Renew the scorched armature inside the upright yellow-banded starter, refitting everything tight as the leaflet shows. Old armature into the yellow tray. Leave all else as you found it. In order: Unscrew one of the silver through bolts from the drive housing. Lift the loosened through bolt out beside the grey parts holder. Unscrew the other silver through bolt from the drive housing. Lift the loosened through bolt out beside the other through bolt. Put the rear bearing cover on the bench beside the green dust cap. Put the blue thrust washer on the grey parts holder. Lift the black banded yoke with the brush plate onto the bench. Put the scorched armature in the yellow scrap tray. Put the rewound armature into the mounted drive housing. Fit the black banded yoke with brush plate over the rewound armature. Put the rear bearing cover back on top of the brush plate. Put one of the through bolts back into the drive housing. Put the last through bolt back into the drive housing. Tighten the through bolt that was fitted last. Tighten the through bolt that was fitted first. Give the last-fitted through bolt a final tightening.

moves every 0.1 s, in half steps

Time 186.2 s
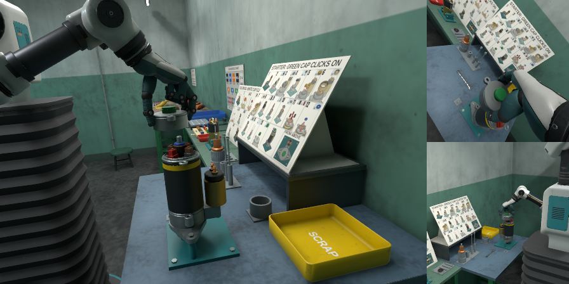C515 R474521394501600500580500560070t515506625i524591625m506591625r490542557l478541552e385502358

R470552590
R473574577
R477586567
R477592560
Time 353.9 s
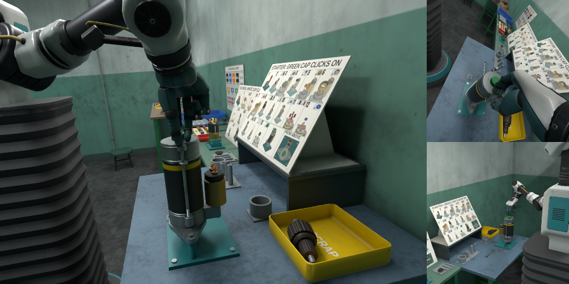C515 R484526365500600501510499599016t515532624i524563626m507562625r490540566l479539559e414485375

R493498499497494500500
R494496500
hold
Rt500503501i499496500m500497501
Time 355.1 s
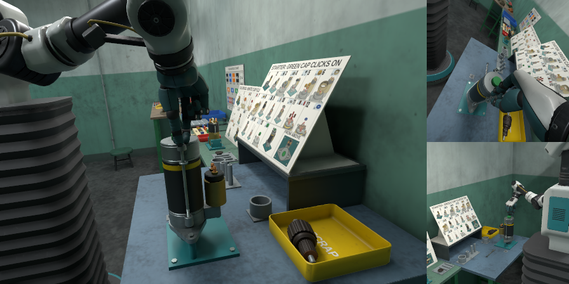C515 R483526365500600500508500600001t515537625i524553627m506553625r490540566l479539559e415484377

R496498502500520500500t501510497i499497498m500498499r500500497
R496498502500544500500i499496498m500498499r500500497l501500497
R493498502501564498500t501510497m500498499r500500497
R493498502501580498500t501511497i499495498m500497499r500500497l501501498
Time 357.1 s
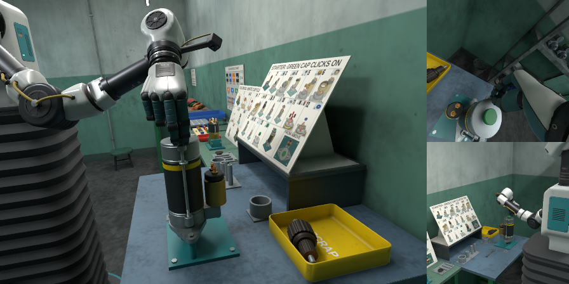C515 R483526366500600500510500401000t514539624i524554625m506553624r490543556l478542551e409510400

R499496502500536500500
R496496502500512500500
hold
hold
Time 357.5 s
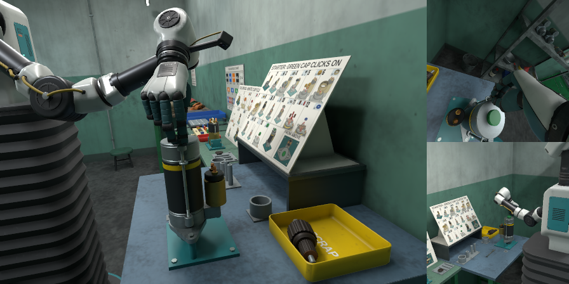C515 R483526366500600500487500401000t515539624i524554625m506553624r490543556l478542551e412507402

R499494502t502507498i498496499m500498500
R499490502498494499500t500502500i500499500m500499500
R497490500498470499500t500498500i500501500m500502500
R497492500500444500500t500497499i500503499m500503499
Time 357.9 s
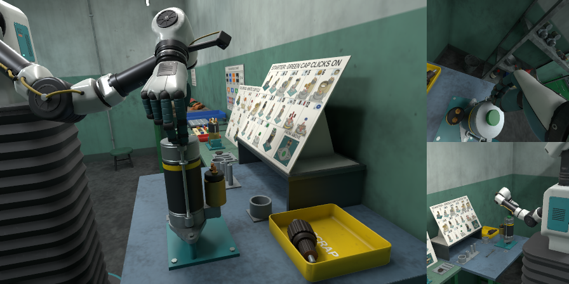C515 R483525366500600500496500400002t515538625i525555626m506554625r490543556l478542551e410508401

R496494502500422500500t500494500i500507500m500507500r500499501l500500501
R496494502500408500500t500494500i500507500m500508501r500497503l501498503
R496496502500402500500t500496500r500497504l501497504
R499496502500400500500i499501500m500502500r500499506l500499504
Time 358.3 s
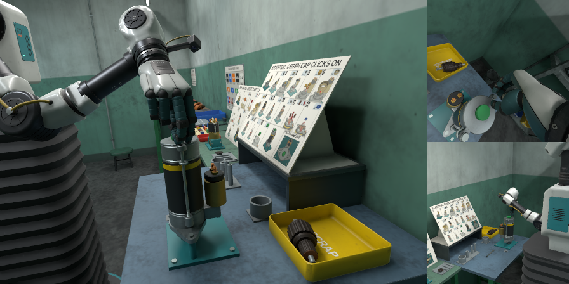C515 R483525366500600500548500412015t515532625i524562625m506562625r490541558l478541553e398514388

R497498503501398498500r500500504l500500503
R497496503501398498500r500499503l500500503
R496496502501400498500r500500502
R496496502503400500500r500500502l500500502
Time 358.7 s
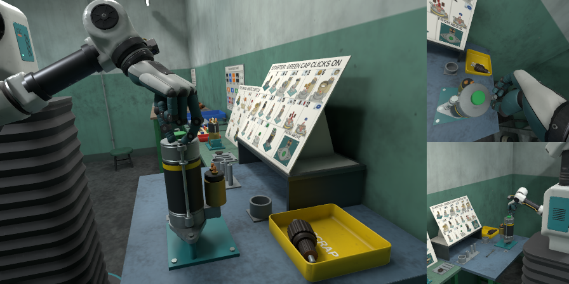C515 R483525366500600499595500468016t515531624i524562625m506562625r490540563l478540557e384506364

R499496502503404500500r500500502
R500494500503412500500r500500502l501500501
R502494501503414500500
R500496500501416498500l501499501
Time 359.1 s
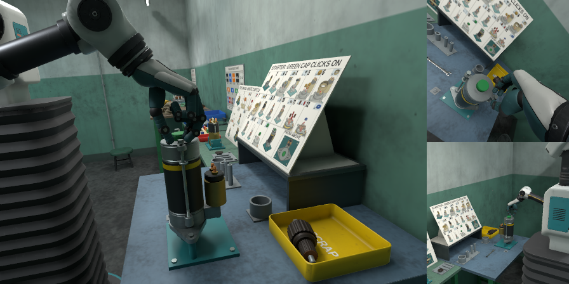C515 R483525365500600499591501542016t515531624i524562625m506562625r490540566l479540559e384494355

R501498498500416500500
R501496498500414500500
R500496503500412500500
R499496504500416500500
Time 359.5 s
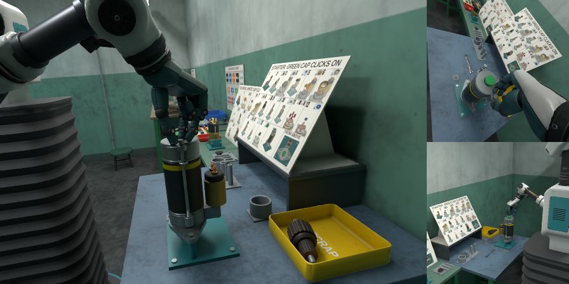C515 R483525365501600500549500587016t515531624i524562625m506562625r490540566l479539560e399493364

R499496504500424500500
R496498505499446502500
R495502503499468502500
R492500501499486502500
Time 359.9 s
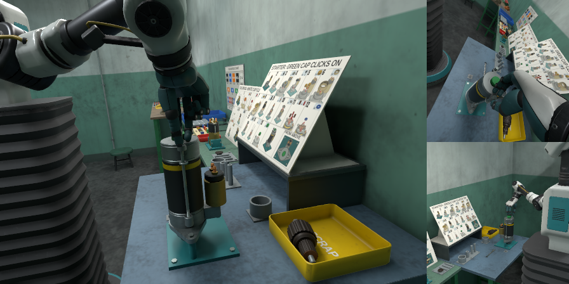C515 R484526365500600501510499600016t515531624i524562625m506562625r490540566l479539560e414484376

hold
R494496500497500500500
hold
hold
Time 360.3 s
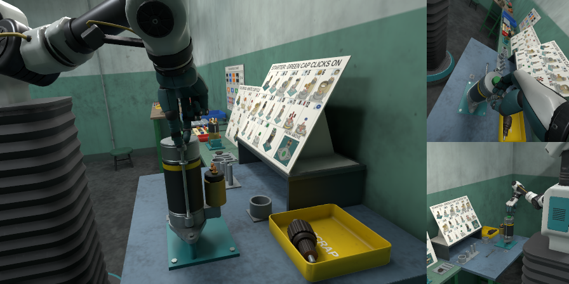C515 R483526365500600500508500600016t515531624i523562625m506562625r490540566l479539560e415484376

Rt500504500i500495500m500496500
hold
Rt500504500i500495500m500496500
Rt500504500i500495500m500496500
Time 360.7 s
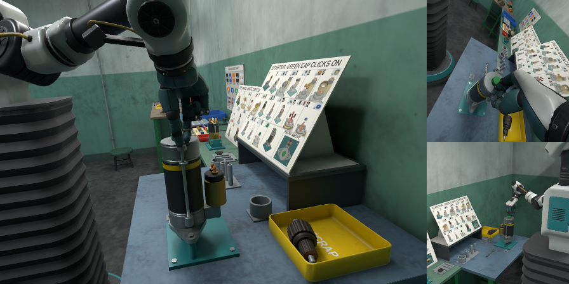C515 R483526365500600500508500600007t515535624i524557626m506558625r490540566l479539560e415484377

Rt500504500i500495500m500496500
Rt500499500i500494500m500496500
Ri500499499m500496500
Rm500496500
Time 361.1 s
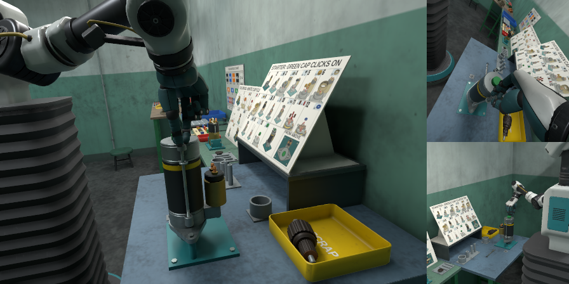C515 R483526365500600500508500600004t515535624i524553626m506554625r490540566l479539560e415484377

Rt501506498i499496498m500499499r500500499l500500499
Rt501510497i499493498m500498498r500500497l500500498
R496498502500506500500t501510498l500500497
R496498502500526500500r500500497
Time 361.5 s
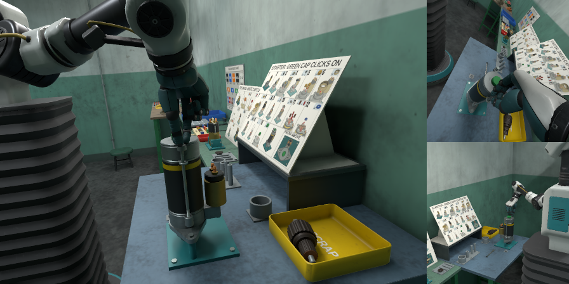C515 R484526365500600500512500599000t515537624i525552625m506553624r490540564l479539557e415484376

R496496502498550499500t501509498m500497499r500500497l501501497
R494498500498570499500t501510497i498494498r500500497
R495498503501582498500t502510497i497493498m500496498r500500497l501501498
R495498503501586498500r500500497l500500498
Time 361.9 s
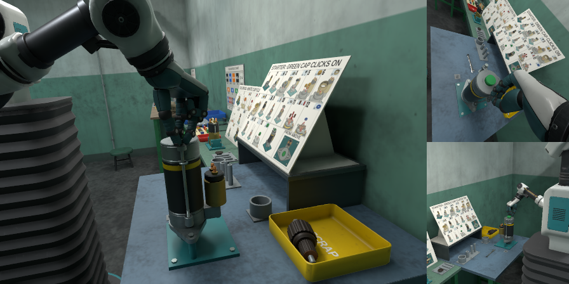C515 R483526365500600499559501580000t514538624i524552626m506553624r490540560l479540554e398493364

R496498505501586498500t502510497i497492497m500495498l500500498
R496498505501584498500m500496499r500501498l500500498
R496498505501584498500
R496498505501584498500
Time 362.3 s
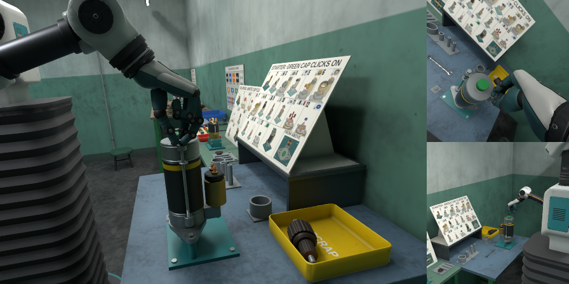C515 R483526365500600499595500532000t514538624i524552626m506553625r491540558l479540552e383495355

R498500506501590498500t503511496i498491497r499501499l500501499
R498500506500598500500
R498500506502604501500
R500498506500608500500r500501499l500501499
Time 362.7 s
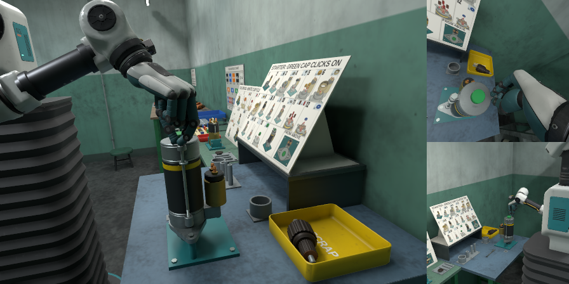C515 R483526365501600501593500462000t514539624i525551626m506553625r490541557l478541552e384507365

R499498504500608500500
R499498504499608502500
R499498504500608503500
R499498504499608502500
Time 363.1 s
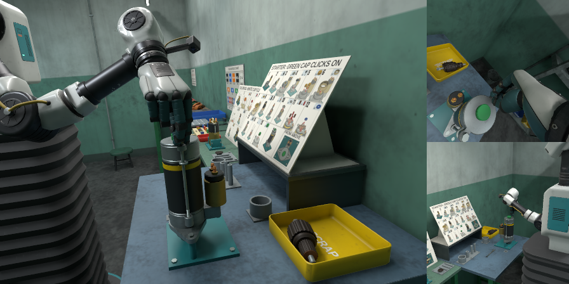C515 R483526365501600501540501408000t514538624i525551626m506553625r490542556l478542551e399515390

R499498504499600502500
R499498504499584502500
R497498503500558500500
R497498503500528500500
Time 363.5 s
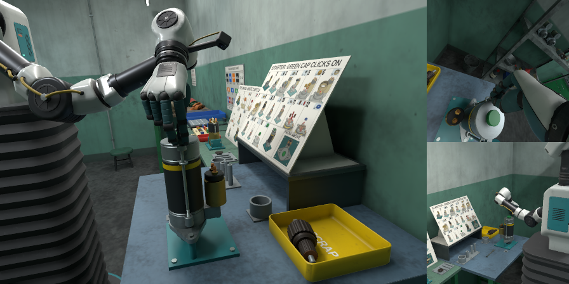C515 R483526366501600500488500401000t514538624i525551626m506553625r490542556l478542551e411508402

Rt504511497m500497499r500501499
Rt504510497m500498499
Rt504511496i496492496m500496498
R497496503t502506498i498496498m500498499
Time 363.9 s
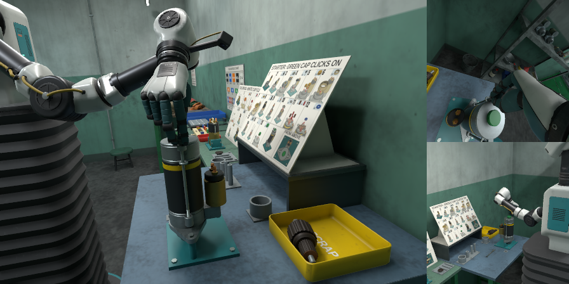C515 R483526366500600500487500401000t515538624i525552626m506553625r490543556l478542551e412507402

R497492503500498500500t499500500i500499500m500499500
R497490503500484500500t500498500i501501500m500502500
R499492502500458500500t500496500i500504500m500504500
R497494500500432500500t500491500i500511500m500508500r500498502l500499501
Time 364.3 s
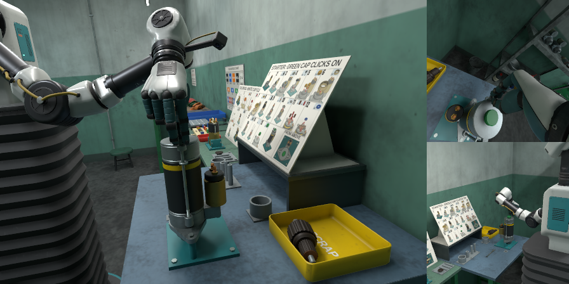C515 R483525366500600500508500400005t515535624i525553627m506557625r490543556l478542551e410509400

R496494502498414499500t500494500i499509497m500508499r500499503l501497503
R496494502498404499500t500498500i499512499m500506500r500498507l500499504
R496496502500400500500i499504499m500501500l500499503
R497496500500400500500l500501504
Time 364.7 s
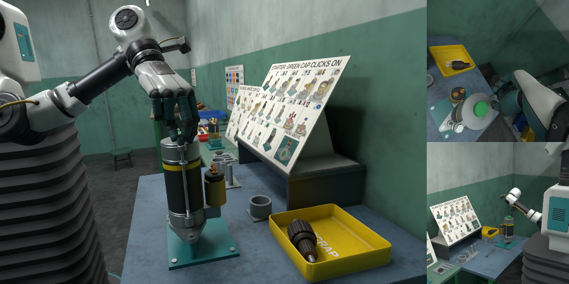C515 R483525366500600499570500429017t515531624i524564625m506563625r490540562l478540555e396515385

R497496500501400498500i500498500r500500502l501499504
R499496502503400500500r500500502l501499504
R497496503503398500500i500499500r500500502
R497494503503402500500r500500502
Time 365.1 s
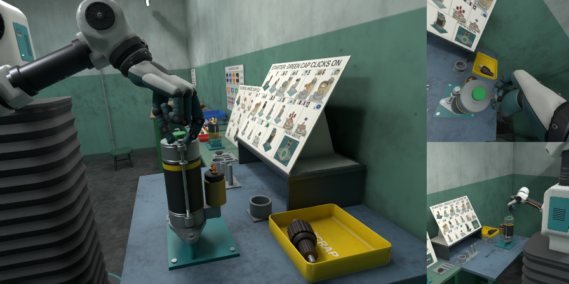C515 R483525366500600499600500495016t515531624i524563625m506563625r490540565l479539559e383504362

R499494502503410500500
R500494500501414498500
R501494498501416498500
R500496497503416500500
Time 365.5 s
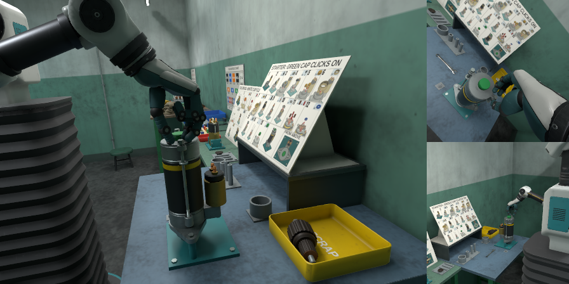C515 R483525365500600499587501548016t515531624i524562625m506563625r490540566l479539559e385494355

R501498498502414501500
R500496500500410500500
R500496503500414500500
R499496504500418500500
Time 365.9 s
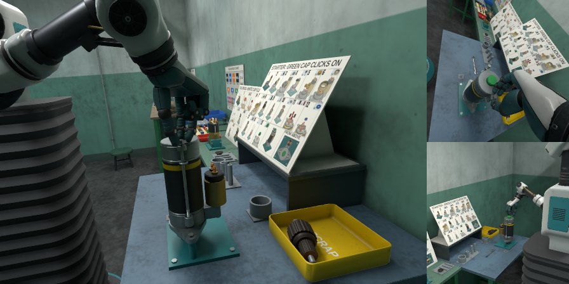C515 R483525365500600500536500593016t515531624i524562625m506563625r490540566l479539560e402492366

R496498505500436500500
R496500505500456500500
R494500500497476500500
R493498502497490500500
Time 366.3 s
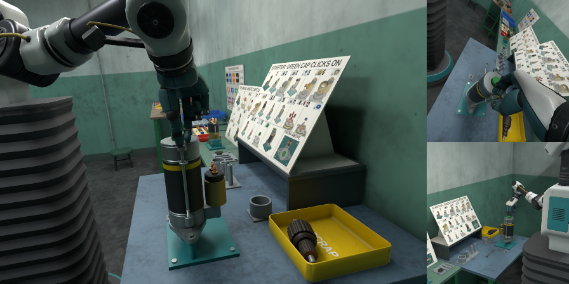C515 R484526365501600500507499600016t515531624i524562625m506563625r490540566l479539560e414484376

hold
hold
hold
Rt500504500i500496500m500496500
hold
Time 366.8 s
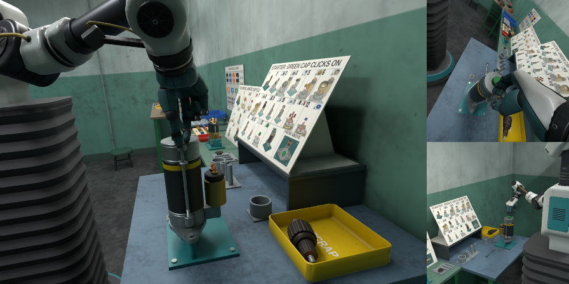C515 R483526365500600500507500600014t515532624i524562625m506562625r490540566l479539560e415484376

Rt500504500i500496500m500495500
Rt500504500i500495500m500495500
Rt500499500m500495500
Ri500495500m500495500
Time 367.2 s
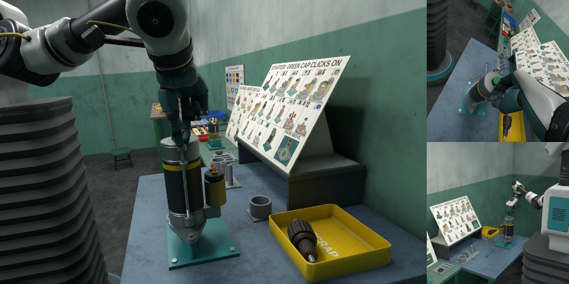C515 R483526365500600500508500600005t515535625i524556625m506555625r490540566l479539560e415484376

Ri500495500m500497500
Rt501502499i499499499m500499499
Rt501507498i499499498m500498498r500500499l500500499
Rt501511497i499497498m500496498r500500497l500500497
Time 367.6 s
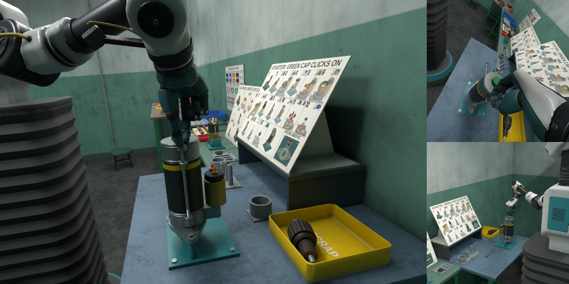C515 R483526365500600500507500600004t515535624i524554625m506554625r490540566l479539559e415484376

R497496500500514500500t501508498i499497499m500497498l501500497
R496496502500538500500m500496498r500500497
R494496500498558499500i499496498r500500497l501501497
R493498502498574499500t500507498i499495498
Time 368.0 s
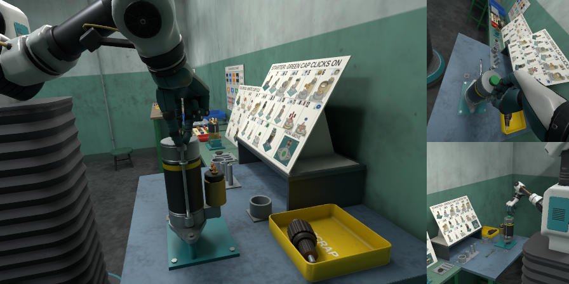C515 R483526365500600499531501595001t516537624i524554625m507553624r490540562l479539556e406490370

R493498502500584500500t500509497i499494498r500500497l500500498
R495498503503586500500r500501497l500500498
R495498503503586500500m499496499l500500498
R496498505501586498500i498495498r500501498l500501498
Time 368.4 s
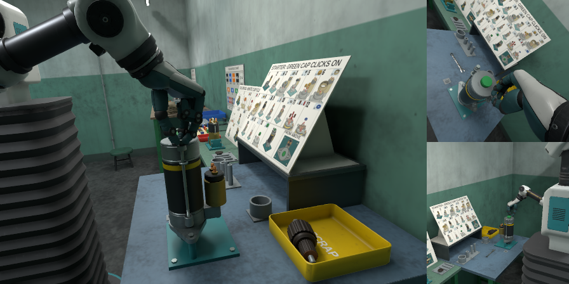C515 R483526365500600500580500560001t515538623i524554625m506553624r491541558l479540553e388494357

R496498505500584500500r499501498
R496498505500586500500
R498498506500594500500
R498498506500602500500r500502499l500501499
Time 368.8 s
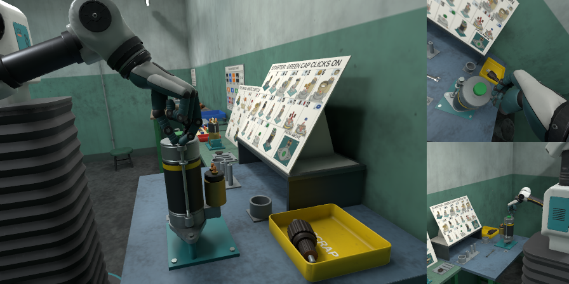C515 R483526365500600500600500501000t515538623i524554625m506553625r490541557l479541552e382500358

R499498504500608500500
R499498504500608500500
R499498504500608500500
R499498504499608502500
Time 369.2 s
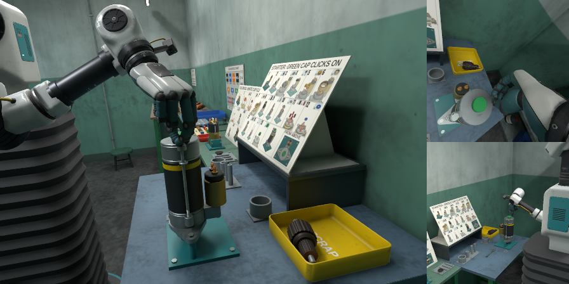C515 R483526365501600501573500431000t515538623i524554625m506553625r490543556l478541551e392514380

R497498503499608502500
R497498503499604502500
R497498503499594502500
R497498503499574502500
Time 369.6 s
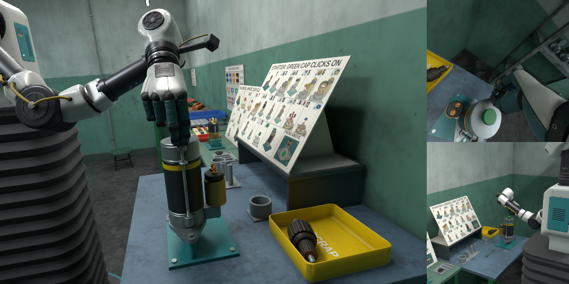C515 R483526366501600500507500400000t515538623i524554625m506552624r490543556l478541551e408511399

R497496503499544502500
hold
R497496503500504500500t499504499i499496499m500498499
hold
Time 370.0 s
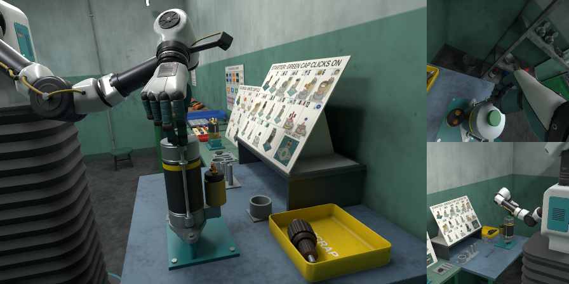C515 R483526366500600500487500401000t515538623i524554625m506552625r490543556l478541551e412507402

hold
R497494503500498500500i499496499
R497490500500492500500t500502500i500499500m500499500
R497490500500470500500t500499500i500501500m500501500
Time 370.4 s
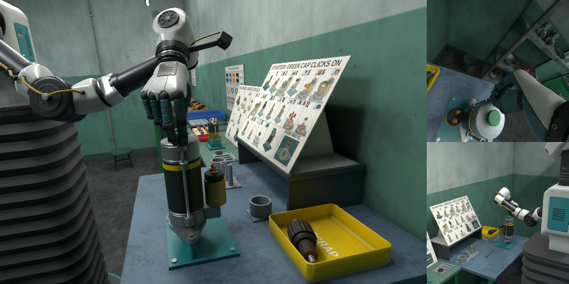C515 R483526366500600500492500400002t514537624i524555626m506554625r490543556l478541551e412507402

R497492500500446500500t500497500i500503500m500503500
R496492502500424500500t500495499i500505499m500505499
R496494502500408500500t500494500i500507499m500508499r500499502l501498502
R497496500500400500500t500497501i500505500m500507500r500498506l500498505
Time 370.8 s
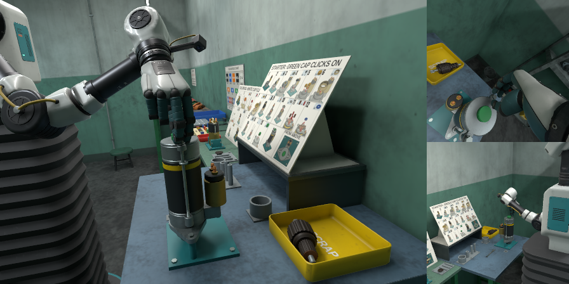C515 R483525366500600500540500408011t514533623i524560625m506559624r490543556l478541551e402514393

R497498500501398498500m501504501r500499504l500499504
R499496502501398498500r500499503l500501504
R497496503501398498500r500498504l501500504
R497496503500398500500l501499504
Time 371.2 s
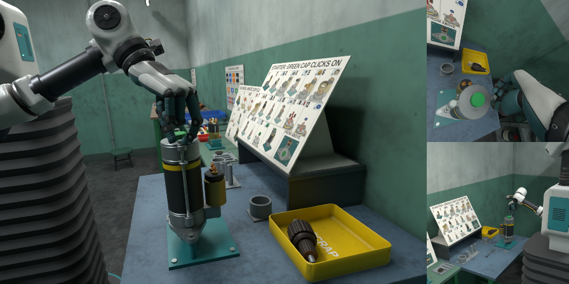C515 R483525365500600499595500468016t514532625i524562625m507563625r490540563l479540558e387510370

R497496503502402501500r500499503
R499494502503406500500
R500494500503412500500r500501501
R500496500503414500500r500501501
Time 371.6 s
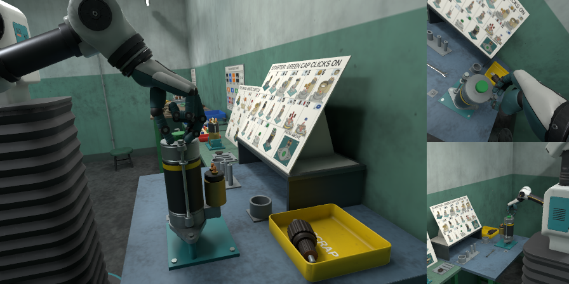C515 R483525365500600499594501535016t514532625i524562625m507563625r490540565l479539559e382496355

R501496498503416500500
R500496497501416498500
R500496500500412500500
R499496502500410500500
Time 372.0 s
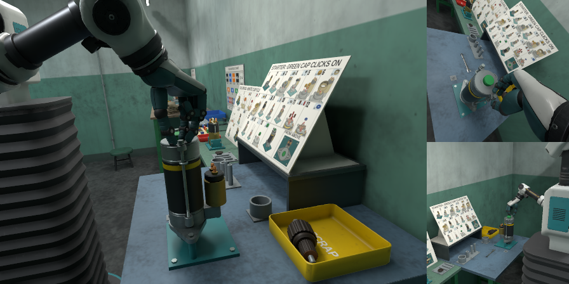C515 R483525365500600500556500583016t514532625i524562625m507563625r490540566l479539559e394493361

R499496504500416500500
R499498504500426500500
R496500505499446502500
R495502506499466502500
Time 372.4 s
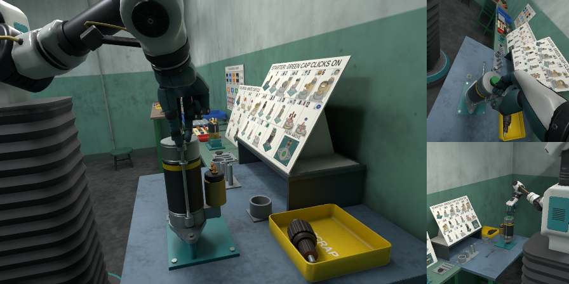C515 R484526365500600501512499599016t514532625i524562625m507563625r490540566l479539559e412486374

R493500502497484500500
hold
hold
hold
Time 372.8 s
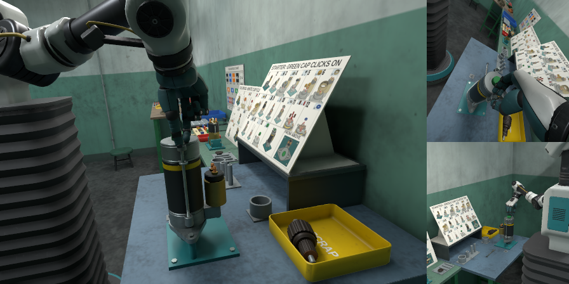C515 R483526365501600500507500600016t514532625i524562625m507563625r490540566l479539559e415484376

Rt501506500i500495500m500495500
hold
Rt500506500i500495500m500495500
R496498502500500500500t500501500i500495500m500495500
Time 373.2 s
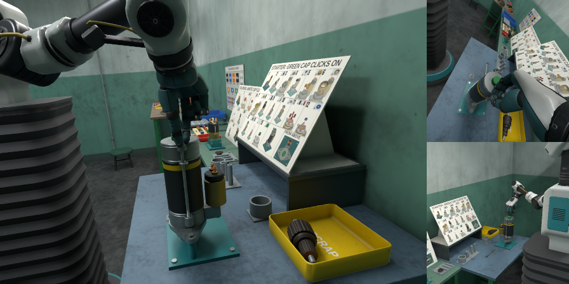C515 R483526365500600500507500600006t515536625i524557626m507557625r490540566l479539559e415484376

Ri500495500m500495500
Ri500494500m500494500
Rt500505498i499498499m500499499
Rt501510497i499498498m499498498r500500499l500500499
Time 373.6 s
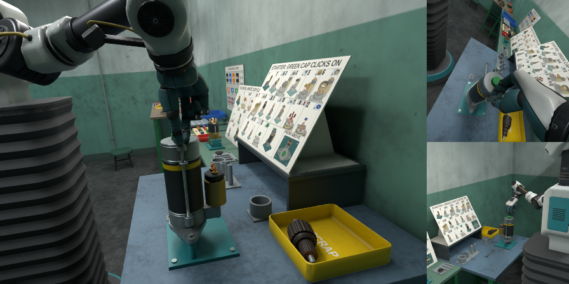C515 R484526365500600500507500600003t515536625i524554626m507554626r490540566l479539559e415483377

Rt501514495i498496497m499497497r500500497l500500497
Rm499496498l501500497
R495496503500504500500t501512496r500500497
R495496503500524500500i499494498r500500497l501501497
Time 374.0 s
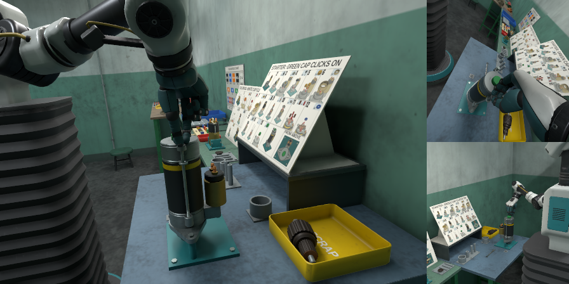C515 R483526365500600500510500599000t515539624i524555625m506553625r490540562l479539556e415484376

R496498502500548500500
R496498502498568499500r500500497l500500498
R495498503500582500500r500500497l500500498
R496498505501588498500
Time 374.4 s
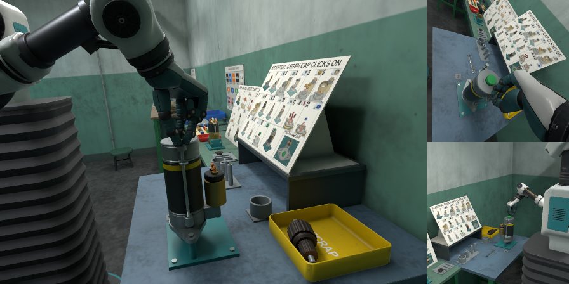C515 R483526365500600499558501582000t514539624i524554625m505554625r491540558l479540553e399493364

R496498505501586498500
R498498506501586498500t502510497r499501499l500501499
R498498506501584498500
R498498506500584500500
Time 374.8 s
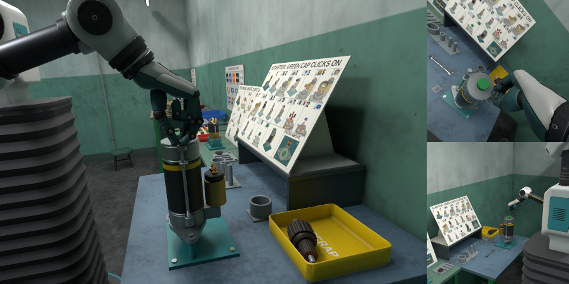C515 R483526365500600500592500540000t514539624i524554625m505554625r490541557l479541552e383495355

R500498506500588500500m500496498r500501499l500501499
R500498506500598500500
R500498506500606500500
R502498504498608499500r500502499
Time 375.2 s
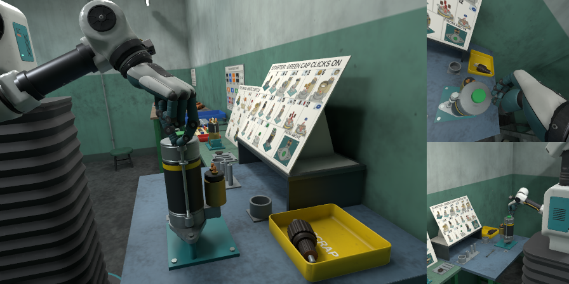C515 R483526365500600501593500464000t514540624i524554625m505554625r490542556l478542551e384507365

R500496503498606499500
R500496503500608500500
R502498501499608502500
R502498501499610502500
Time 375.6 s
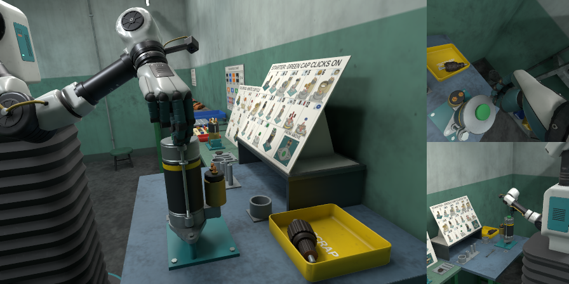C515 R483526366501600501550500414000t513539624i524554625m505554625r490543556l478542551e398515389

R499498502499602502500
R499498502499586502500
R499498502497560503500
R497498500499530502500
